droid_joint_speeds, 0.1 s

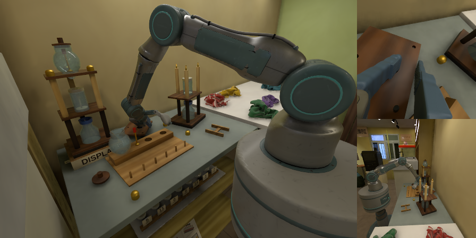R joints -41 61 86 -77 42 -54, 656 323 39, 64 -31 -70, -39 -92 6, 35. Torso joints 197. Base. Camera -227 411 453, 87 -27 -41, -32 -95 -6

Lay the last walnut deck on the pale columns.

[0.00, -0.09, 0.05, 0.05, 0.01, -0.06, 0.75, 0.000, 0.000, 0.000, 0.00]
